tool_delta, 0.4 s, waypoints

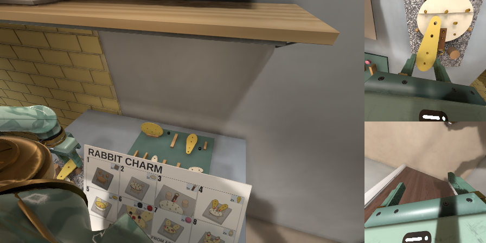R 556 549 -399, -1 100 0, -34 0 94, 110. L -402 521 369, 1 100 1, -97 1 25, 45. Base. Head 40 41. Camera 604, 0 66 75, 100 0 0

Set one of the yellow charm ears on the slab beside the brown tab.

R500500500 L500500504500499499499 B500500500 E499500
